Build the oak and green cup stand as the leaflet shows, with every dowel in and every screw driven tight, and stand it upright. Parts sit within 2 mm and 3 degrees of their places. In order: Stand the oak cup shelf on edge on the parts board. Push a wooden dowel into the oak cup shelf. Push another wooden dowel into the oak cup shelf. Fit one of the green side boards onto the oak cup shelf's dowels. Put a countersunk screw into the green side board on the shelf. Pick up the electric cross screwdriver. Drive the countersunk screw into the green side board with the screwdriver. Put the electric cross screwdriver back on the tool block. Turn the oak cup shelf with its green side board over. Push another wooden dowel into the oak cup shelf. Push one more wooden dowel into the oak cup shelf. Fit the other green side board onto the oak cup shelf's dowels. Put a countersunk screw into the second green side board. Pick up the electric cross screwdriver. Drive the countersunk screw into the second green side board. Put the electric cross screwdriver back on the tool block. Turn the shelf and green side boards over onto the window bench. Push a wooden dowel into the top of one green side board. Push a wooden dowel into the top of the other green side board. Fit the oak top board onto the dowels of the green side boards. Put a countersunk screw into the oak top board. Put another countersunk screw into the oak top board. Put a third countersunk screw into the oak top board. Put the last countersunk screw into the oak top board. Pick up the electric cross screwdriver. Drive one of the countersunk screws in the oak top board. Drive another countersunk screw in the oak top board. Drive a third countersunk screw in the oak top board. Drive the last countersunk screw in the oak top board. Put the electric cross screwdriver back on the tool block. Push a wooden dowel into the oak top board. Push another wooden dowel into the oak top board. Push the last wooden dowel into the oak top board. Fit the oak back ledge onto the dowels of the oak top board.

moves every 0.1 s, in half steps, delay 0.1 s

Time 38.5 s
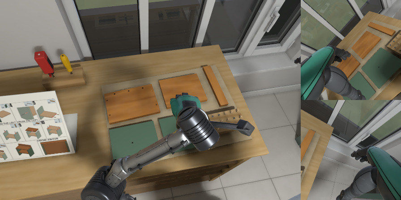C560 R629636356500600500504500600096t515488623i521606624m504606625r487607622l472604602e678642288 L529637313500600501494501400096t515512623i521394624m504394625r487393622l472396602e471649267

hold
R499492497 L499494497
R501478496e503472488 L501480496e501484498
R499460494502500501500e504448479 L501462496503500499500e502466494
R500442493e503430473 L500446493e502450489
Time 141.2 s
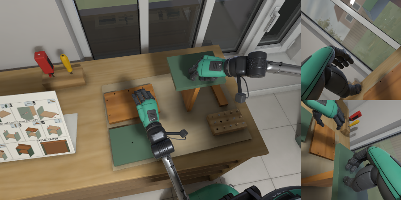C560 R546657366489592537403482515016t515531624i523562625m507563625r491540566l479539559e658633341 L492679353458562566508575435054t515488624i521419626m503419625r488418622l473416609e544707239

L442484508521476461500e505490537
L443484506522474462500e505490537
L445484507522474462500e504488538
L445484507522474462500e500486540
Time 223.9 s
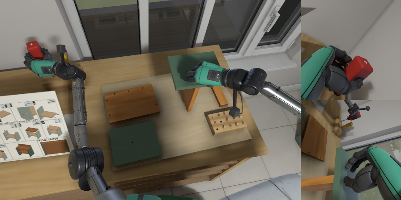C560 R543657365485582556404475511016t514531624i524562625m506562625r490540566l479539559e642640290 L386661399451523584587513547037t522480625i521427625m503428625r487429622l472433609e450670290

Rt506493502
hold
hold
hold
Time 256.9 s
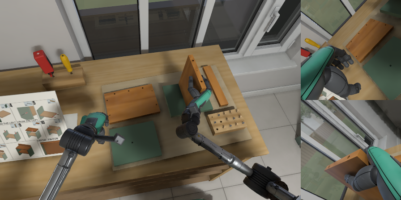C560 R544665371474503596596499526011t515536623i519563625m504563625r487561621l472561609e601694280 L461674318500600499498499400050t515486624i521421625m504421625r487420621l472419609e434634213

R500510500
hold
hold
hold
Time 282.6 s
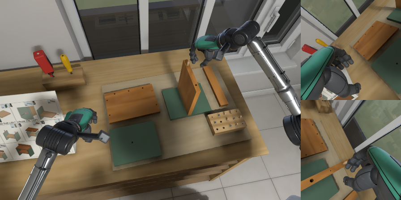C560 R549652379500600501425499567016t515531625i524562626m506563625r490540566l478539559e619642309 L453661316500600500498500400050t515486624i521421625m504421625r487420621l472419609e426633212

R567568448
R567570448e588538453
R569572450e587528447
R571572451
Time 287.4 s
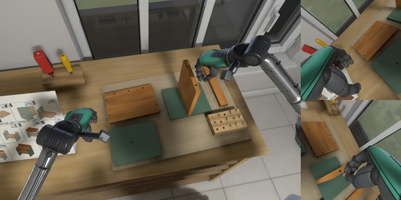C560 R547647360500600500425501566001t515539624i524553625m507556625r490540564l479539558e627644307 L453661316500600500498500400050t515486624i521421625m504421625r487420621l472419609e426633213

R489530502
R500528500
hold
hold
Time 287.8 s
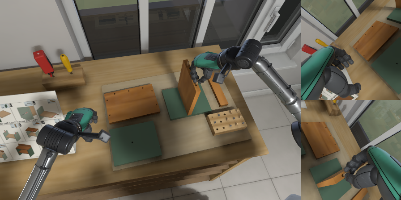C560 R544651361500600500425500567001t515539624i524553625m507556625r490540564l479539558e625646307 L453661316500600500498500400050t515486624i521421625m504421625r487420621l472419609e426633213

hold
R500502500
R500506500
R501506503
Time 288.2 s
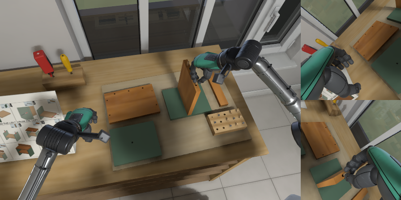C560 R544652361500600500425500567001t515539624i524553625m507556625r490540564l479539558e625646307 L453661316500600500498500400050t515486624i521421625m504421625r487420621l472419609e426633213

R501506503
R500508500
R499510497
R501510498
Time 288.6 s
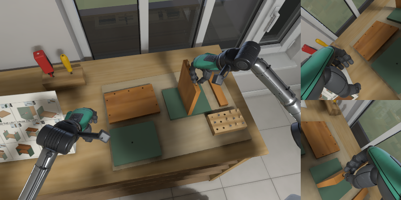C560 R544653361500600500425500567001t515539624i524553625m507556625r490540564l479539558e625647307 L453661316500600500498500400050t515486624i521421625m504421625r487420621l472419609e426633213

R500508500
Rt500501500
Rt500501500i500501500m500501500
Rt500499500i500502500m500502500
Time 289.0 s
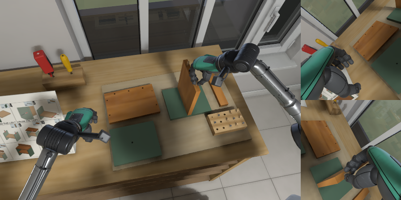C560 R544655361500600500425500567001t515538625i524553625m507556625r490540564l479539558e626647307 L453661316500600500498500400050t515486624i521421625m504421625r487420621l472419609e426633213

R500500500t500499499i500503500m500503500
Rt500498499i500503500m500503500
Rt500494500i500507500m500506500
Rm500504500r500500501l500500501
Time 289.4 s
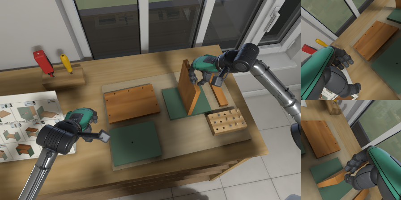C560 R544655361500600500425500567006t515536624i524556625m507558625r490540564l479539558e626647307 L453661316500600500498500400050t515486624i521421625m504421625r487420621l472419609e426633213

Rt500496500i500505500
Rt500499500
R500496500r500500501
R500478500
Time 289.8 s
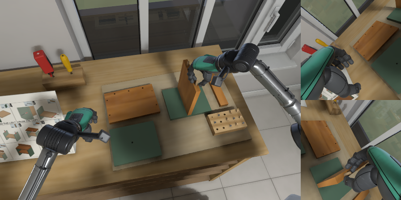C560 R544655361500600500425500567016t515531624i524562625m507562625r490540565l479539559e626647307 L453661316500600500498500400050t515486624i521421625m504421625r487420621l472419609e426633213

R499462502
R489468510
R479488517
R483508515
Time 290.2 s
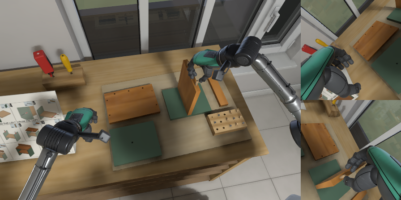C560 R542649362500600500425500567016t515531624i524562625m507562625r490540566l479539559e623645308 L453661316500600500498500400050t515486624i521421625m504421625r487420621l472419609e426633213

R493518507
R502522501
R504522498
R503528499
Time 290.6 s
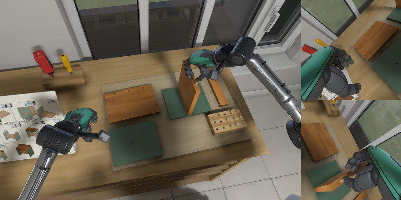C560 R541652364500600500425500566015t515532624i524562625m507562625r490540566l479539559e621645308 L453661316500600500498500400050t515486624i521421625m504421625r487420621l472419609e426633213

R501530503
R499514504t501497501
R499490504
R501468503
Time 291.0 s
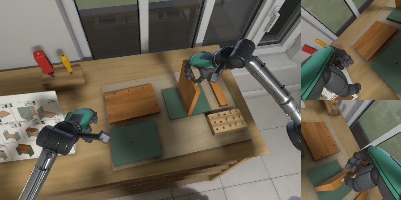C560 R541653363500600500425500567015t515532624i524562625m507562625r490540566l479539559e622646308 L453661316500600500498500400050t515486624i521421625m504421625r487420621l472419609e426633213

R500448500e491466506
R499430497
R499426497
R501450498
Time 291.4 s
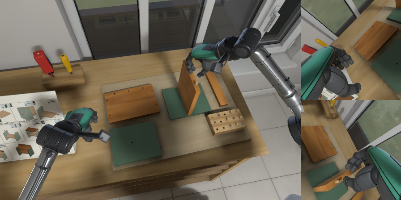C560 R541642364500600500425500567016t515531624i524562625m507562625r490540566l479539559e620640309 L453661316500600500498500400050t515486624i521421625m504421625r487420621l472419609e426633213

hold
hold
R500500500
hold
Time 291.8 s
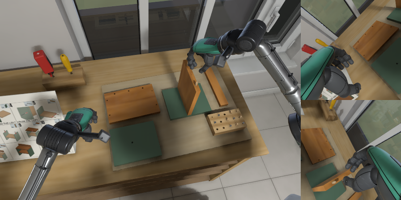C560 R541638364500600500425500567016t515531624i524562625m507562625r490540566l479539559e618637309 L453661316500600500498500400050t515486624i521421625m504421625r487420621l472419609e426633213

Lt500503501i499496501m500504498r500501500
Lt500511501i498487501m500521488r501513496l501506500
Lt500520500i496479499m501533469r501531479l503525492
Lt500522498i495479497m502529460r502538456l506540473
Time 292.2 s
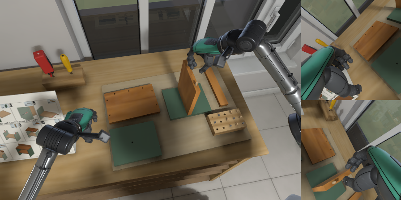C560 R541638364500600500425500567016t515531624i524562625m507562625r490540566l479539559e618637309 L453661316500600500498500400054t515492625i520412627m504435618r488428619l473423609e426633213

Lt500516498m502514467r503524452l505534454
Lm501501482r502508471l502515463
Lm500501491l501502478
Lm500500495r500500498l500500493
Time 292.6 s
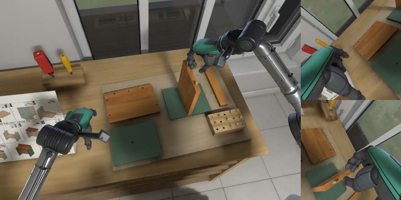C560 R541638364500600500425500567016t515531624i524562625m507562625r490540566l479539559e618637309 L453661316500600500498500400072t515512623i515395624m506455578r490460570l478461565e426633213

Lm500501497r500500496l501500496
Rt500496501i500506502m499497498
Rt499483502i498521503m498486486
Rt499468501i495533501m499480467
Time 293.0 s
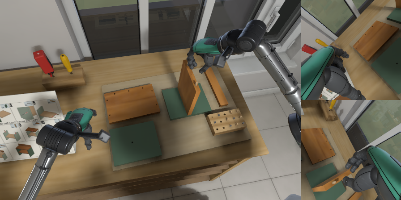C560 R541638364500600500425500567019t515529625i524566627m506560624r490540566l479539559e618637309 L453661316500600500498500400072t515512623i515395624m506456575r490460567l479461559e426633213

Rt500463498i492535497m501488459
Rt501473496i494523495m501496466
Ri496510497
Rm500500493
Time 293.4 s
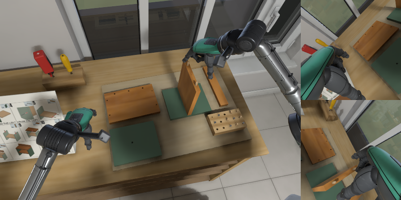C560 R541638364500600500425500567065t515493624i517602625m506544581r490540566l479539559e618637309 L453661316500600500498500400072t515512623i515395624m506456574r490460566l479461559e426633213

Ri499503499
hold
R498500499t500503501i500499500 L500500500t500499500i500503501
R488524485499506502500t500512502i500494502 L504528501501494498500t500494501i500513502
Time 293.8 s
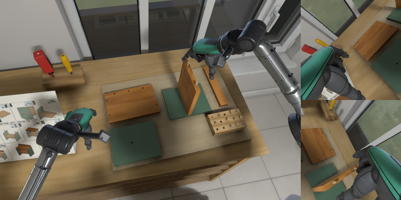C560 R541638364500600500425500567071t515488623i515606624m506544575r490540566l479539559e618637309 L453661316500600500498500400072t515512623i515395624m506456574r490460566l479461559e426633213

R471560467499516502500t500517501i500489501 L509568501501488496500t500489501i500517502
R463582454499522502500i500485501 L510594499501484496500t500485501
R460586452498524503500t500504500i500488500 L512598500501482496500t500488500i500504500
R460586452498524503500t500502500i500496500 L513598499502482494500t500495500i500502500
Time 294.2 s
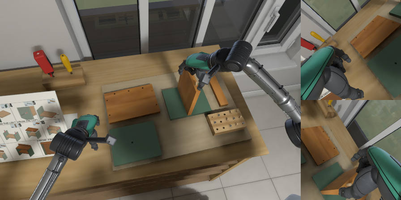C560 R535650357499600500434499575047t516505624i515591625m506544575r490540566l479539559e620643309 L455676316503600500507500400050t515499624i515411626m506456574r490460566l479461559e426635211

R458586451498524503500i500498500 L513598499502482494500t500498500
R459586449498524503500e490538493 L512598500502482494500t500499500i500502500m500500499r500500499
R459586449498524503500e486536493 L513598502501484496500t500499500i500499500m500500499r499500500
R460586452499524502500 L510570499501488496500t500498500i500501500r500500499
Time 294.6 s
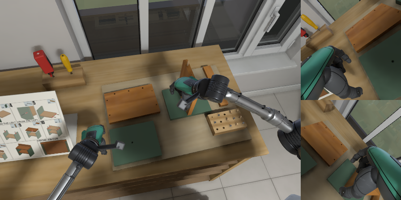C560 R527669346496600499448499585045t516506624i515588625m506544575r490540566l479539559e619653307 L458696316508600501519500402045t515495624i515413626m506456574r490460566l479461559e426638212

R460588452499524502500 L504530498501494498500r500499500
R461586450498524503500 Lr500499499
R461586450498524503500 L500498500i500499500m500500501r500500501
R461586450498524503500 Li500499500
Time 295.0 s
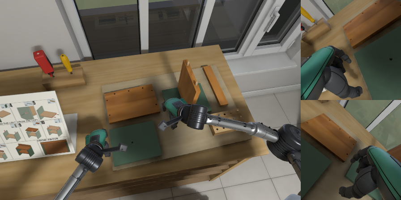C560 R518687336493600498464499593045t516506624i515588625m506544575r490540566l479539559e614662305 L459703316509600502523500403044t515493624i515413626m506456574r490459566l479461559e426640213

R460586452499522502500e460538484
R471560464499516502500
R487526484
hold
